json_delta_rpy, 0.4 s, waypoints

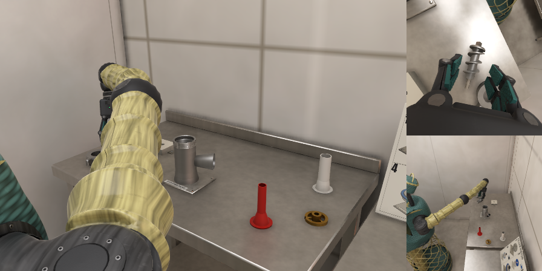R 919 114 86, -34 -7 -94, -24 97 1, 61. Base. Camera -162 -363 545, 92 14 -36, 14 -99 -3

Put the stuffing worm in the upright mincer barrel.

{"arm": {"position": {"x": -23.0, "y": -8.8, "z": -57.9}, "rotation": {"roll": -0.3, "pitch": 0.2, "yaw": 0.0}}}
